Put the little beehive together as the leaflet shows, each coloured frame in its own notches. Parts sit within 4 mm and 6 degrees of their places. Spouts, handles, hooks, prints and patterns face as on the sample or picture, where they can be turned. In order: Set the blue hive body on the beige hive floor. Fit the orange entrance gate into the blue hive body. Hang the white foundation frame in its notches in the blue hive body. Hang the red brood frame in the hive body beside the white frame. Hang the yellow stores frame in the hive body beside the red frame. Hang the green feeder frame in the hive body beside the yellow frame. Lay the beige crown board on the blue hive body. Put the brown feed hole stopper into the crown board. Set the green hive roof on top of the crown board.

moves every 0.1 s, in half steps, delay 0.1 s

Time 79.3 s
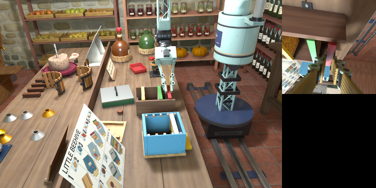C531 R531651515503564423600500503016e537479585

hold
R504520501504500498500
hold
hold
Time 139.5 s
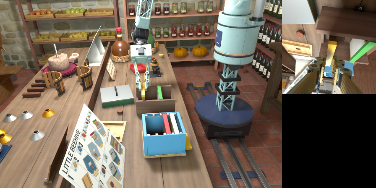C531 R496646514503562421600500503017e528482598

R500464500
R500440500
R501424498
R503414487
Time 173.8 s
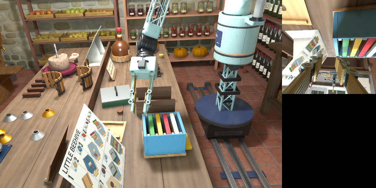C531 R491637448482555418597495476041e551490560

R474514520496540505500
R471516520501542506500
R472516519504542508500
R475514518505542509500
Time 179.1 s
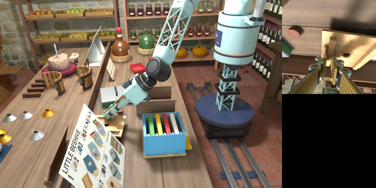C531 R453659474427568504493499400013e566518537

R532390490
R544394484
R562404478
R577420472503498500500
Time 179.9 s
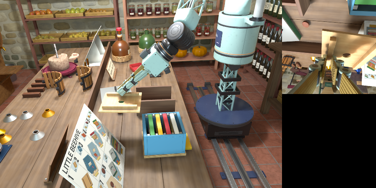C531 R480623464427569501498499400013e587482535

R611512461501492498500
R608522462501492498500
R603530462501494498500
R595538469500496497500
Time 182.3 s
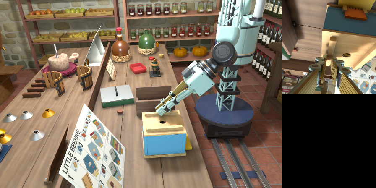C531 R517641451428569495507500400022e606490523

hold
hold
R500498500
R504484501
R505470504
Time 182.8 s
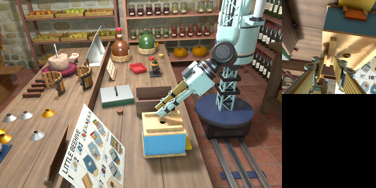C531 R518641451428569495507500400029e606490523

R492458522
R470460543500498500531
R450474562500490500500
R440488565500478500500
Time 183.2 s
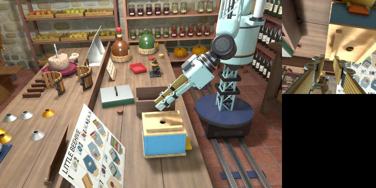C531 R514633457428569494508500400029e602479529

R444502560500472500500
R451502551500470500500
R459506544501470498500
R460504540501470498500
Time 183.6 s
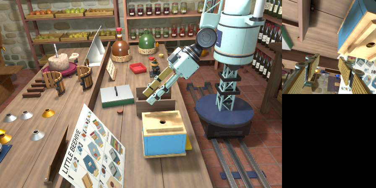C531 R503633469430568479528500404060e590472539

R463506537501470498500
R464506535500468500500
R463506537500468500500
R463506537498470499500
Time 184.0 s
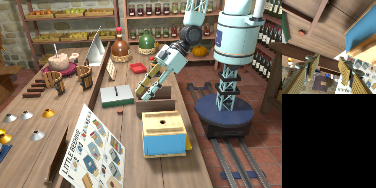C531 R497634476435569467546500411060e580469546

R461508535498470499500
R461508535498468499500
R459510538498466499500
R457512540498466499500
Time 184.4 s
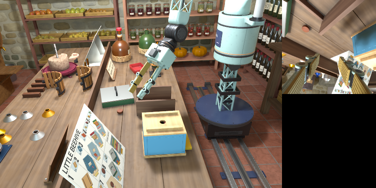C531 R489636484444569454564501423060e567469557

R456516542498466499500
R453520542498466499500
R447530547498468499500
R443542551498470499500
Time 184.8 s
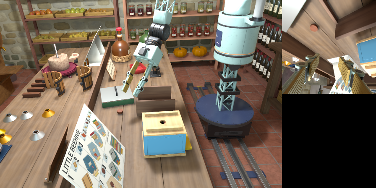C531 R480639493456569442580501440060e552472570

R441554547498480499500
R446566541
R460570524
R474564513499500502500
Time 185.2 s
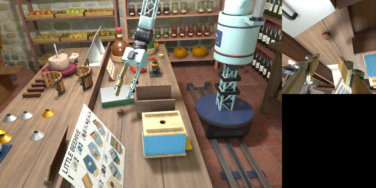C531 R468652503466570437588500452060e535486583

R487548503
R494534498
R497516497
hold
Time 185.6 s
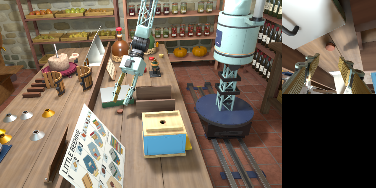C531 R466661504466569436588500452060e532494582

R500500500
hold
hold
hold
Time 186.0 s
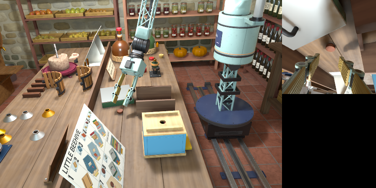C531 R465662504465569437588500452060e533494582

R498512496
R496526492499500502500
R495534491
R496530492
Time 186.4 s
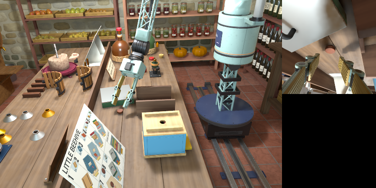C531 R465666503465569436588500452060e532499581

R496524492
R498524493
hold
R498502499
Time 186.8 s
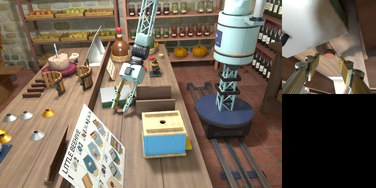C531 R464670501465569436588500452060e531503580

hold
R500500500500500500463
hold
hold
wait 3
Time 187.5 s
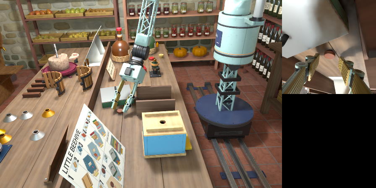C531 R464670501465568436588500452060e531503580

hold
hold
hold
hold
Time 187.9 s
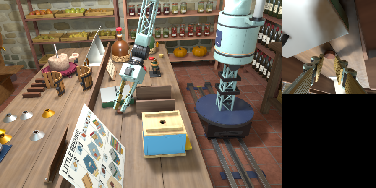C531 R464670501465568436588500452033e531503580

hold
hold
hold
hold
R500484500
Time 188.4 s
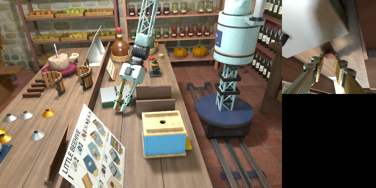C531 R464670501465568436588500452032e531503580

R501464498
R505438494
R514420486
R527410470
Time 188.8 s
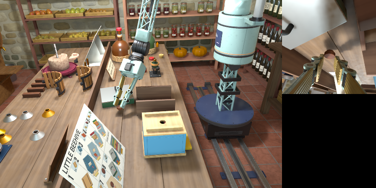C531 R465659500464568436588501452032e534493580

R541410456
R552422439
R561434431
R565446424
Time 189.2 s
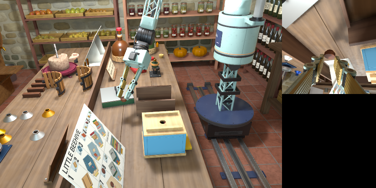C531 R475642489464568436588501452032e545478574

R569456422
R573464420
R572470417
R572474417
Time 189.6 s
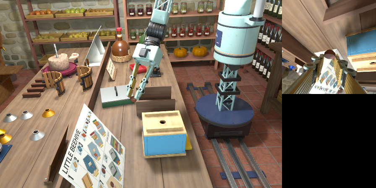C531 R488635474464568436588501452032e555472566

R574478416
R575482417
R575486417
R571494419
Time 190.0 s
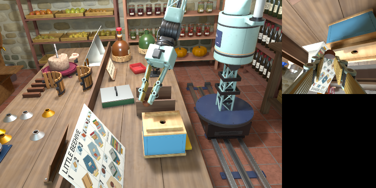C531 R505630454465569436588501452032e572469553

R566504425
R555518439
R542530454497500500500
R523532475
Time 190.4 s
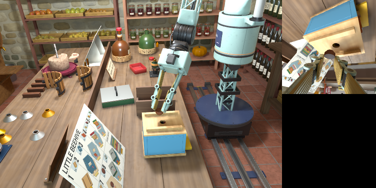C531 R517633441464569437587501451032e580473544

R512528489
R503514500
hold
R499500502501500498500
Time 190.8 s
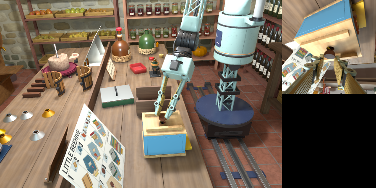C531 R518637439464568436588500452032e581477542

hold
hold
R500508500
R500514500
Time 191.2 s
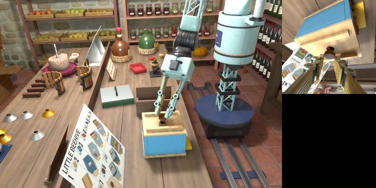C531 R518637440465569436587500452032e581477542

R498518499499500502500
R498514499
R500512500
R500512500
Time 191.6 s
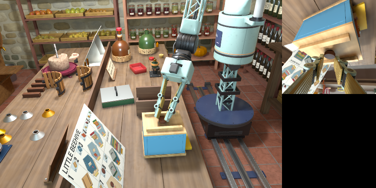C531 R518640439464568436588500452032e580479541

R500514500
R500516500
hold
hold
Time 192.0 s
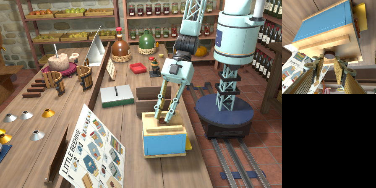C531 R518641439464568436587500452032e580480540

R499506502
R499500502500500500514
R500498500
R500498500
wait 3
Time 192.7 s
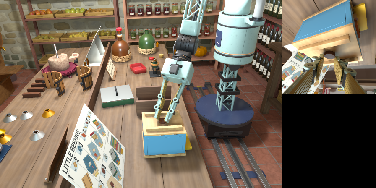C531 R518641439464568436587500452032e580480541

hold
hold
R502498501
R503484505
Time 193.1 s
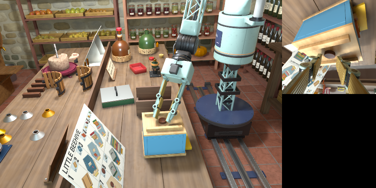C531 R518641439464568436587500452046e580480541

R503466513
R498448532
R490442554503500500477
R477454579504500501500
